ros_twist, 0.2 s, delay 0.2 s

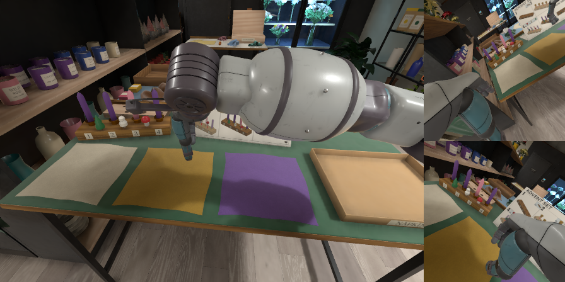R 659 100 127, 1 0 -100, 98 22 1, 44, tips 21 25 153, 30 90 155, 5 90 154. L 408 598 155, 0 0 -100, -100 0 0, 119, tips 21 13 152, 30 -130 154, 6 -130 154. Base. Head 4 37. Camera 263 4 447, 80 6 -60, 7 -100 0

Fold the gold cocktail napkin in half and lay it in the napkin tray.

right_twist: {linear: {x: 0.000, y: 0.000, z: 0.000}, angular: {x: 0.00, y: 0.00, z: 0.00}}
right_gripper: {position: 0.044}
right_thumb: {thumb_x: 0.000, thumb_y: 0.000, thumb_z: 0.000}
right_index: {index_x: 0.000, index_y: 0.000, index_z: 0.000}
right_middle: {middle_x: 0.000, middle_y: 0.000, middle_z: 0.000}
left_twist: {linear: {x: 0.000, y: 0.000, z: 0.000}, angular: {x: 0.00, y: 0.00, z: 0.00}}
left_gripper: {position: 0.119}
left_thumb: {thumb_x: 0.000, thumb_y: 0.000, thumb_z: 0.000}
left_index: {index_x: 0.000, index_y: 0.000, index_z: 0.000}
left_middle: {middle_x: 0.000, middle_y: 0.000, middle_z: 0.000}
cmd_vel: {linear: {x: -0.004, y: -0.005}, angular: {z: -0.01}}
head: {pan: 0.00, tilt: 0.00}
